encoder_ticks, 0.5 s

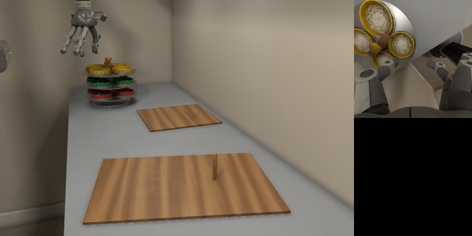R joints -55 23 -22 112 -3 54 146, 455 294 269, 1 0 -100, -69 -72 -1, 71, tips 0 -48 174, 30 121 161, 0 46 176, -30 124 157. Torso joints 917. Base. Camera 277 -1125 434, 37 87 -33, 92 -39 -1
1418,2310,1796,3323,2017,2668,3712,71,0,-48,174,30,121,161,0,46,176,-30,124,157,917,0,0,2048

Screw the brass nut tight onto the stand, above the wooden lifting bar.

1411,2296,1792,3341,2009,2666,3719,71,0,-49,175,30,126,156,0,46,176,-30,124,157,917,0,0,2048
